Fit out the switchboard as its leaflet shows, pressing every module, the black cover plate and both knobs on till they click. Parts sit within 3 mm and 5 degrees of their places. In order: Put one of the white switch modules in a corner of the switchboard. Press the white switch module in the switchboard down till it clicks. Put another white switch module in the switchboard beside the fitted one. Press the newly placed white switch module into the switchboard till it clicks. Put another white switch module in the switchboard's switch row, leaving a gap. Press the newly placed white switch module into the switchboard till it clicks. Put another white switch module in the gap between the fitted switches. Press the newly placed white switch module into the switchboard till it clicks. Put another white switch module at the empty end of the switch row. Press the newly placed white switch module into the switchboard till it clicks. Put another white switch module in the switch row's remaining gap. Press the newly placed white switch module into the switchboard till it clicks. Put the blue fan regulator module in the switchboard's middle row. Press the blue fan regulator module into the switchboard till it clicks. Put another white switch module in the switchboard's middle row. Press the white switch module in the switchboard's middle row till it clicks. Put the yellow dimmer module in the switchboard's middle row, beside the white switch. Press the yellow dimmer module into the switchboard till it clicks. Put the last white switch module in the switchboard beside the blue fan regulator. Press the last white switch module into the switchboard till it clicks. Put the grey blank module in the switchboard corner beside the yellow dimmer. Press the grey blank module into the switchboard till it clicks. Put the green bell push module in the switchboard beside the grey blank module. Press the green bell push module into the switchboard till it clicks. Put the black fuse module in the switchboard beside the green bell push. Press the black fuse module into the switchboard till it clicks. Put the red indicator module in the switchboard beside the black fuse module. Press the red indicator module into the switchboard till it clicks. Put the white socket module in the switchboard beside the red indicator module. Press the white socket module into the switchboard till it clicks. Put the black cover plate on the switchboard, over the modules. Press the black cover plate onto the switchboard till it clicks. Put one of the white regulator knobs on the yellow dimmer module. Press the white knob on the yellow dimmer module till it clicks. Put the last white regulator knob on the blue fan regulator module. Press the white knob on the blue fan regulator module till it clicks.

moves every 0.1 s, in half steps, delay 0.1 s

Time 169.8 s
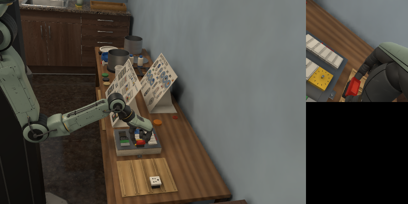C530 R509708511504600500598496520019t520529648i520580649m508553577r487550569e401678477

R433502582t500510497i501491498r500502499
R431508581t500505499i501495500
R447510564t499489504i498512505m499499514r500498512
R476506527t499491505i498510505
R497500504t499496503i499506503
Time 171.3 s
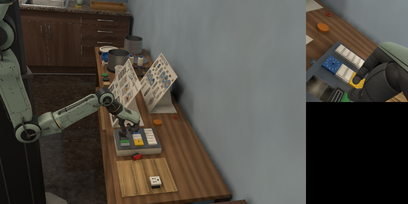C530 R495709527500600508596498527007t519538649i521574650m508553589r487549580e392679477

R537500447527480508500t500488500i498512500
R539504447527480510500t500488500i499511500
R539508449525480511500t500490500i499509500
R539510449525480511500t500494500
R539516449525480511500
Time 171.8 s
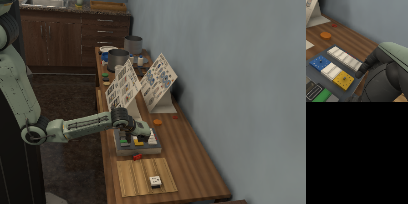C530 R506710513487594532589497545032t519521649i520591650m508553589r487549580e402678473

R537522452522480513500
R529530464520482513500
R522534473518484513500
R515534482513488510500
R507530491509492505500
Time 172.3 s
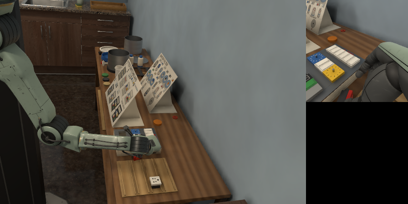C530 R513717503470583547580496560034t519520649i520592650m508553589r487549580e422671466

R503522496506496503500
R500510498
R500502500498500500500
hold
hold
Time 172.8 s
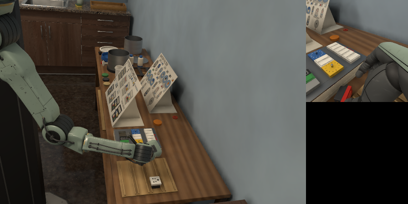C530 R514721502467581549578495562034t519520649i520592650m508553589r487549580e427668465

R496512503492502511500
R491526507485504518500
R490530511488504513500
R490528511
R491524509
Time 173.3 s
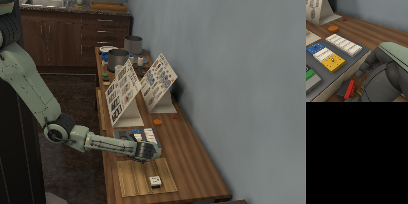C530 R512726504460581543580507560034t519520649i520592650m508553589r487549580e428668466

R493520507500500500500
R495514505
R496510503
hold
hold
hold
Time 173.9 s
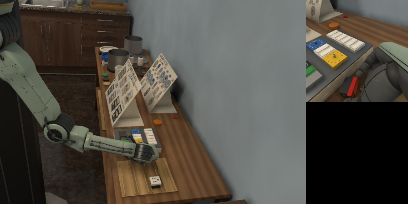C530 R510730505460581543580508560034t521519649i520592650m508553589r487549580e428668467

R498506502t497501500
R498504502
Rt496501500
R498504502
Rt496501500
hold
Rt497503500i500497500
Rt498505500i500494500
Rt499505500
Rt499506500i500494500
Ri500493500
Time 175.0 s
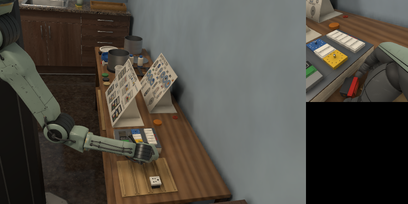C530 R510729505459581543580508560032t521520649i520588650m508552589r487549580e428668467

Rt498506500i500493500
Rt498506499i500493499
Rt498505499
Rt499513497i502489497m500500498r500500498
Rt500521496i503483495m500500496r500500496
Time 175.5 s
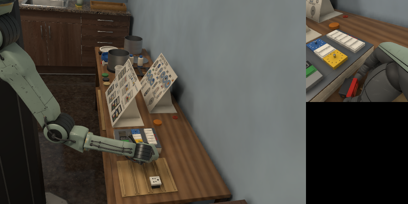C530 R510730505459581543580508560028t521520649i520581650m508552589r487549580e428668467

R498498502t500524496i503481495
R500472502t499522496m500500496r500500496
R500444502500500498500t500519497i502484496m500500496r500500497
R497438504491504491500t501516497i502485496r500500497
R493446507482506485500t502517497i502483496m500500496r500501497
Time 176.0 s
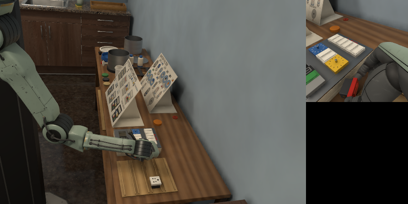C530 R510723506460581543580507560025t520523649i520581650m508553584r487549574e426669467

R488456517476508483500t502520496i502481495m500500496r500501497
R483466524474510480500t502521496r500501497
R480476528472510480500i503480494m500500497r500501497
R478482529472508480500t502520496m500501497r500501497
R477486533472508482500
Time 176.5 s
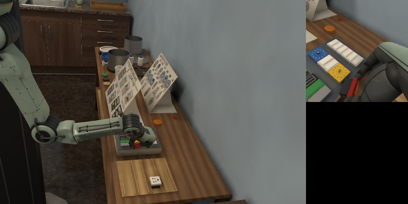C530 R507713510479594525586506551025t520523649i520581650m508553578r487550570e412675473

R477490535470508482500
R475492535470508484500
R475494535470510484500
R477496535470510484500
R477500537470508484500
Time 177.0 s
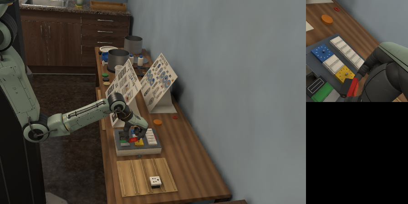C530 R502710518496600498591504542026t521523649i520581650m508554576r487551568e400678478

R477500537470508484500
R477502535470510486500
R477502535467510488500
R479502536467508488500
R479504536467508488500
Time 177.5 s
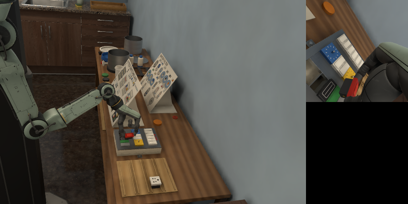C530 R496710526509594468595502532026t521523649i520581650m508554576r487551568e396678483

R479506538467510488500
R479508538467510490500
R479508536469508490500
R482512532469508492500
R484514526473508494500
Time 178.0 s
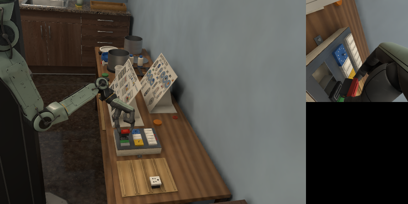C530 R490712535515579440597499523026t521523649i520581650m508554576r487551568e398676494

R490514517482504496500
R495514505492502499500
hold
Rt502518497i502484496r499501499
Rt501511498i501490497
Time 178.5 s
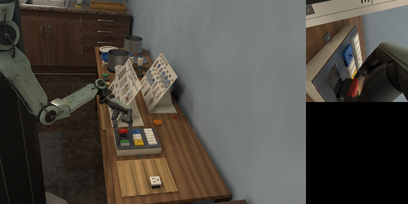C530 R488714538514568428598499519026t521523649i520581650m508554576r487551568e400674501

Rt501510499i501491498
hold
R502500500500496500500
R504500499500492500500
R502506498500494500500
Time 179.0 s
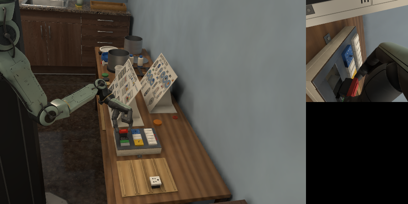C530 R488714539516568429598500521026t521523649i520582650m508554576r486552567e400674501

R500514500
R500520500
R500524500
R500528500
R500524500
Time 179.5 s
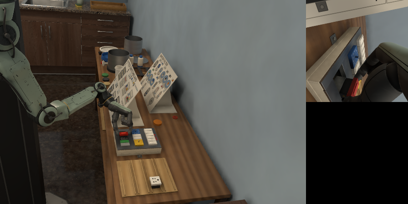C530 R489719538517568429597500523027t521522649i520581650m508554576r486552567e399674500

R500518498t501512498i501489498
R500512498500498500500t502514497i502487497
Rt502516497i502485496
Rt502518497i502483496
R500502498t502514498i502487497
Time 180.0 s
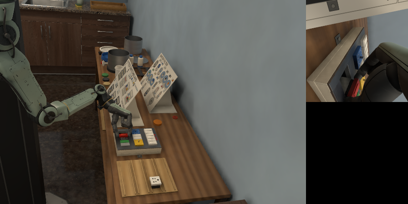C530 R489722538517568429597499523026t521522649i520581650m508554576r486552567e399674500

Rt501505499i501496499
R500500498t500499500i500501500
R500498498
R500496500t500499500i500501500
R500496500t500499500i500501500
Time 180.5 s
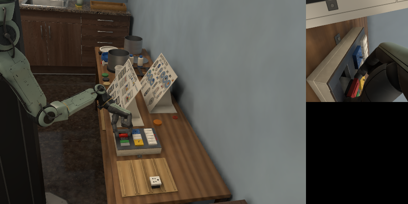C530 R489722538518568429597499523029t521521649i520583650m508554576r486552567e399674499

R500492500t499497500i499503500
R500478500t499494500i499508500m500499504r500499504
R500468498502500500500t499495500i500508500m500499508r501497507
R495476493516500504500t499499500m500498509r501497508
R491488491527500508500t499502500m500500507r501498508
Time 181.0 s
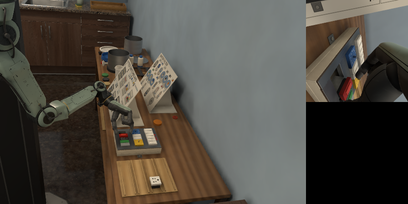C530 R488717538517570431597499524038t520515649i519591650m508552582r486549572e399675499

R490494487533500508500t499503500m500500506r500500506
R490496487535500509500t500503500r500500504
R490496487533502508500t500503500
R489496488533502508500t500502500
R489496488533500508500
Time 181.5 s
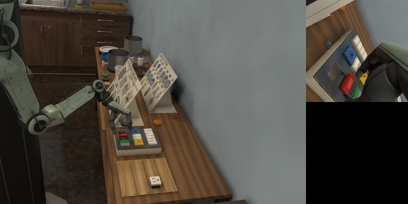C530 R485716536511589456597500523034t520519649i520592650m508552589r487548579e394678488

R490496487535500509500
R490498485535500509500
R490498485533500508500
R490498487533500508500
R489500488531500508500
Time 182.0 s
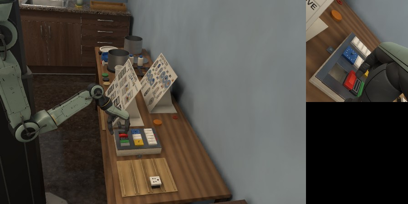C530 R482715534503599488597500523034t520520649i520592650m508552589r487548579e388680478

R489506490520500505500
R489510492
R493516495
R496520499
R498528498
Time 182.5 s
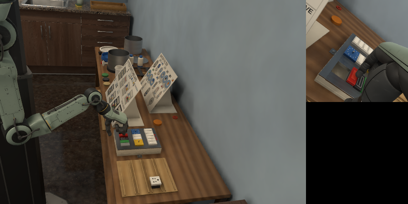C530 R480717533501600500597499523034t520520649i520593650m508552589r487548579e382680474

R498530498i500499500
R496528497i500499500
R496520499
hold
hold
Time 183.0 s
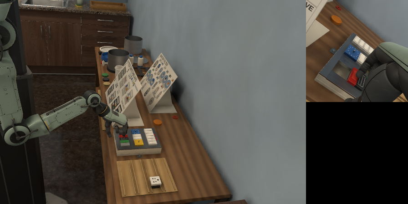C530 R480719533503600501597497523033t520520649i519592650m508552589r487548579e381680473

R498498498t500502500i501498500
R501478494t500507500i501493500m500500499r500500499
R515468482t501513498i502487498m500500496r500500496
R527472465t500499500i500501500m500500501r500500501
R544482441r500500502
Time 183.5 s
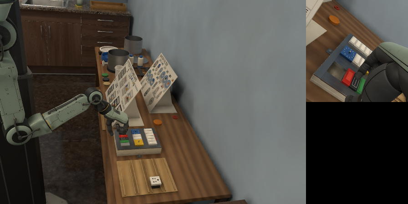C530 R482714530500600500597500523020t520529648i521583649m508552587r487548577e382680474

R559490425500502500500
R564496418
R564498418
R564500418498500498500
R564500418
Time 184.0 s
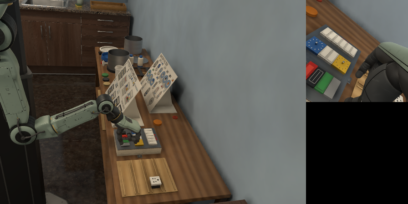C530 R498712509500600501597500523031t520521649i520591650m508552590r487548580e389680475

R564500418
R564500418
R564500418500502498500
R563500420
R561504419
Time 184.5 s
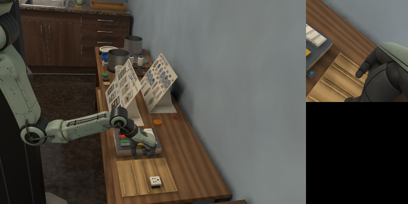C530 R516712486501600501597499523031t520521649i520591650m508552590r487548580e402678472

R561510419498500498500
R554520431
R542526445
R524526469498502498500
R510520489
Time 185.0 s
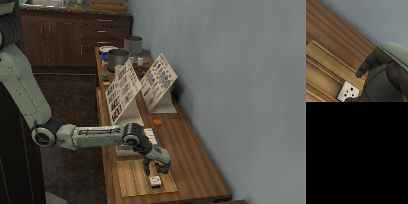C530 R530717467501600501597499523031t520521649i520591650m508552590r487548580e416673467

R500512498
hold
R498502502
hold
hold
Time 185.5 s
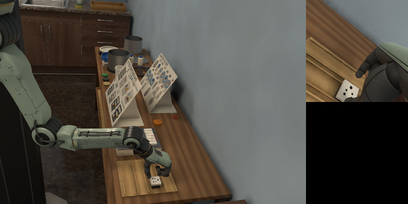C530 R531719466502600501598498522031t520521649i520591650m508552590r487548580e416673466

hold
R498512498500500498500
R497524494
R497528496
R498522498
R500518500
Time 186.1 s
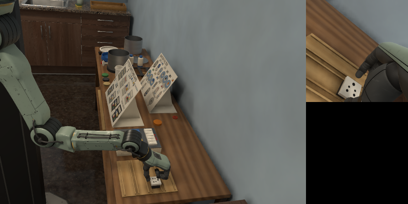C530 R530724466503600501598497522031t520521649i520591650m508552590r487548580e415674466

R500514500
hold
hold
R500500500
hold
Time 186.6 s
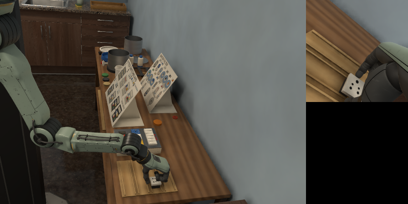C530 R530727466503600501597497522031t520521649i520591650m508552590r487548580e415674466

Rt500503500i500499500
Rt500506500i500496500
Rt500506500
Rt500505500i500496500
Rt500499500i500501500
Rt500506499i500494499m500500498r500500499
Rt501513497i502487497m500500496r500500496
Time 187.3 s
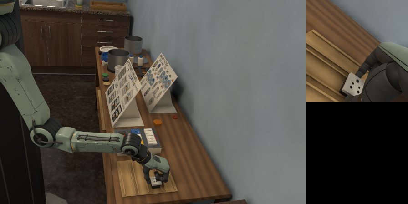C530 R530727466503600501597497522026t520526649i520589650m508552590r487548580e415674466

Rt501519496i502481497
R500494500i502483497m500500496r500500496
R500468500t501518496i502482497m500500496r500500497
R500440502m500500496r500500497
R494432511m500500496r500500497
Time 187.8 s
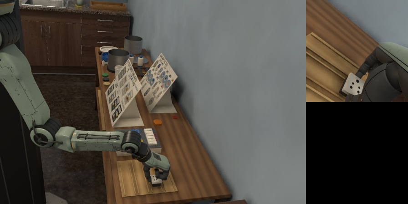C530 R530722466503600501597497522023t520528648i520586650m508552583r487548574e415674466

R487440524t502519496m500500496r500501497
R474452547
R460464569m500500496r500501497
R453480582
R450490590m500501498r500501497
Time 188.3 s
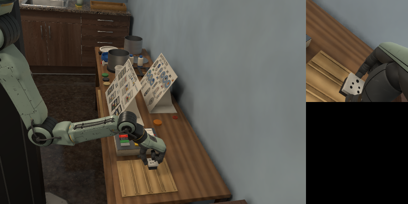C530 R523708478503600500597497522023t520528649i520586650m508552578r487550570e411675470

R449498592
R449500592
R449500592t501518496m500501499r500501499
R449500592
R449500592
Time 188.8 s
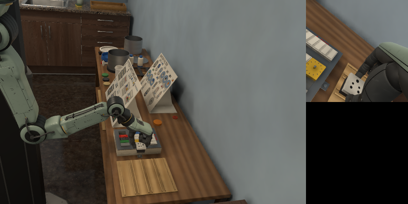C530 R509708504503600500598497522023t520528649i520586650m508554576r487551567e400678475

R449500592
R449500592
R450502590
R450504590
R450508588
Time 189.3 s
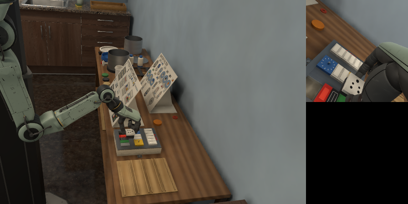C530 R495708529503600500598497522023t519528649i520586650m508554575r487551567e393679479

R460518571
R471526551
R484524528
R495516509
R500508500
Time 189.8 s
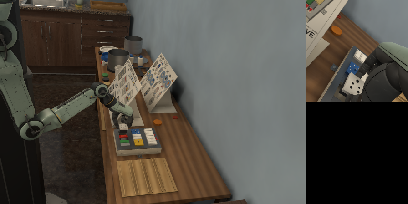C530 R487713544503600500598497522023t519528649i520586650m508554575r487551567e391679481

R500502498502500500500
hold
hold
R498498502
R496500501
R496506499
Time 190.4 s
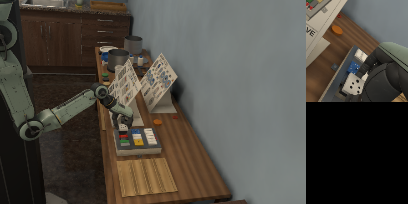C530 R486714544503600501598497522023t519528649i520586650m508554575r487551567e391679481

R500512500
R500518500
R500524500
R500528500
R500526500
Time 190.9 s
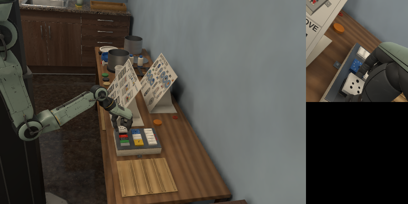C530 R486718544502600501598497522023t519528649i520586650m508554575r487551567e390679480

R498516500
hold
hold
R500502498t502513497i502486497
R500500498t501505499i501495499
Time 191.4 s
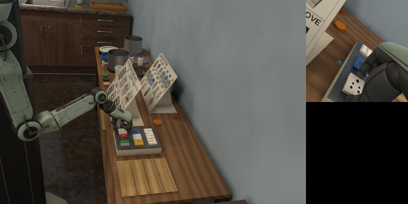C530 R486721544502600501598497522023t519528648i520586650m508554575r487551567e390679480

R500498500t499500500i500501500
R498496500t499499500
Ri500501500
R500494500t500499500
R500482500t500497500i500502500
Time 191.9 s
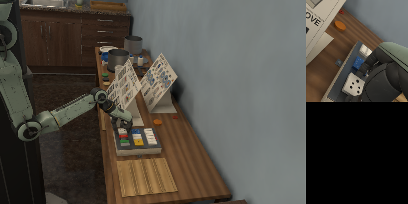C530 R486721544503600501598497522027t519526649i519589650m508554575r487551567e389679480

R496470497t500493500i500505500m500499504r500499504
R473476490499500504500i500504500m500499507r500497507
R452490481499500506500t500496500i500502500m500500507r500498509
R458504484m500500507r500499507
R479510493m500500507r500500505
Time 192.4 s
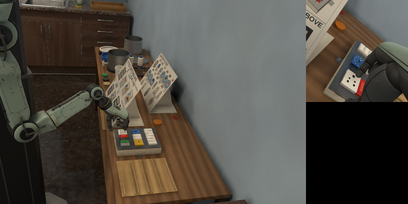C530 R479716542501600501598499522035t519520649i519593650m508553582r487549575e387680478

R494518497m500499506r500500503
R500522500
R500522500t501501500r500500501
R496522499
R496522499497500504500
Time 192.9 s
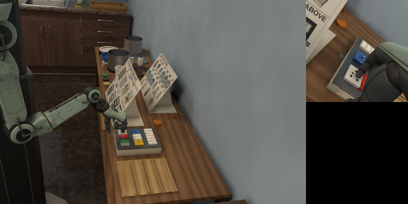C530 R478719541502600501598498522033t519520649i519592650m508552589r487549579e384680476

hold
hold
hold
R496502497i501502501
R496482497
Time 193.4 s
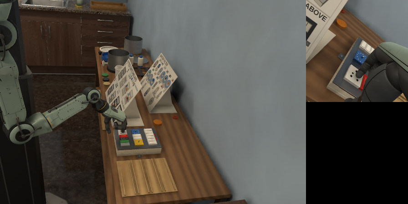C530 R478719541502600501598498521033t520520649i519592650m508552589r487549579e384680475

R502456500
R502438500
R498458500i500499500
R498486500
hold
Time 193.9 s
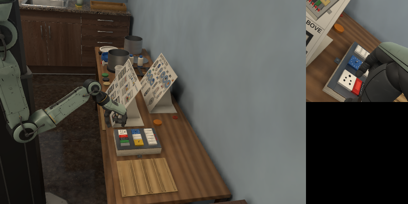C530 R477709541500600500598500522033t520520649i520593650m508552589r487549579e386680477

hold
hold
R500500500t499496501i499505501
Rt500486502i499516501
Rt500476501i500526500
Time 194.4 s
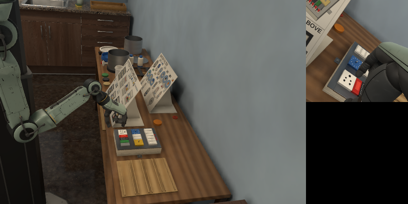C530 R477709541500600500598500522037t519518649i519595651m508552589r487549579e386680478

Rt501475499i501524498
Rt500480497i501517497
hold
hold
hold
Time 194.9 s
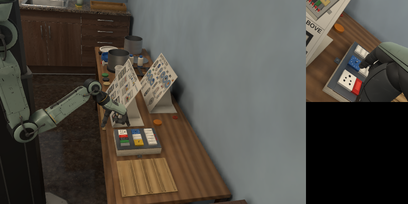C530 R477709541500600500598500522081t519488648i520623649m508552589r487549579e386680478

R500468500500496498500t500501501i499498501
R500434500501494494500t500505501i499494501
R498412500503492494500t500509501i500491501
R498400500503490494500t500511501i500490500
R500394500501490492500t500509501i500490500
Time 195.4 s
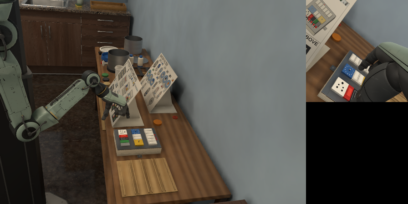C530 R477694541504600502596496527072t519493648i519615650m508552589r487549579e388680479

R498394500501490494500i500490500
R496396499501490494500t500504499i500490497
R492398499503490494500t500503498i500489491
R480410497503492494500t500506499i501490486
R473428494501492496500t500508499i502491483
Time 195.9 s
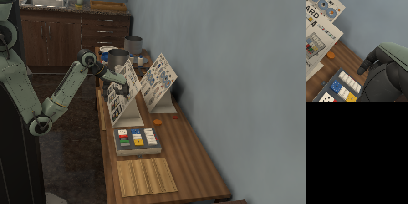C530 R476665541511599505593488535052t520503649i520597644m508552589r487549579e398677487

R474456497500494498500t500509496i502491489
R480482497t500510489i502491494
R488496498t502511483i501496499
R498500500500500500500t502510484i501496500
Rt502510490i501497500
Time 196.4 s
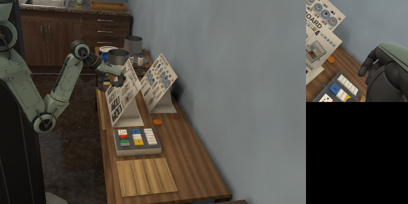C530 R471657540513599505591486539030t521520635i523585630m508552589r487549579e401676490

R500500500t501510496i500497500
Rt500500501i500498499
Rt500496499i500499500
Rt500498499 B500500495
Rt500504499 B500500484
